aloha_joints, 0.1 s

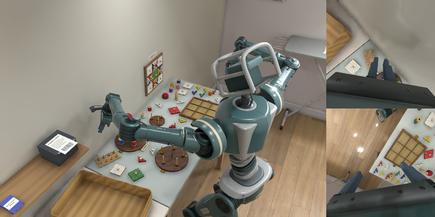R joints 133 78 -117 102 -78 104 -132, 390 -429 302, 0 1 -100, 42 91 1, 110. L joints 105 49 -114 74 -102 77 85, 592 433 201, 23 36 -91, 85 -53 0, 15. Torso joints 410. Base. Camera -520 916 1241, 61 -50 -61, -64 -77 -1
[1.830, 0.854, -1.990, 1.288, -1.787, 1.346, 1.480, 0.14, 2.327, 1.361, -2.036, 1.784, -1.360, 1.808, -2.300, 1.00, 0.410, 0.000, 0.000, 0.000]

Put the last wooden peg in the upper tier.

[1.790, 0.908, -2.000, 1.252, -1.806, 1.321, 1.508, 0.14, 2.326, 1.360, -2.036, 1.783, -1.360, 1.807, -2.300, 1.00, 0.410, 0.000, 0.000, 0.000]
